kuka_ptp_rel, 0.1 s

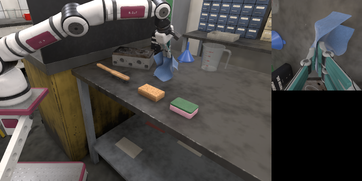R joints 93 61 34 32 -13 70 -124, 474 -772 995, 34 -28 -90, -62 64 -44, 3. Torso joints 317. Camera -402 -585 1281, 86 -2 -50, -2 -100 1

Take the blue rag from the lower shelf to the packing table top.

PTP_REL {A1 -0.10, A2 0.26, A3 0.05, A4 -0.08, A5 0.04, A6 -0.45, A7 -0.04}
GRIP(6.0)
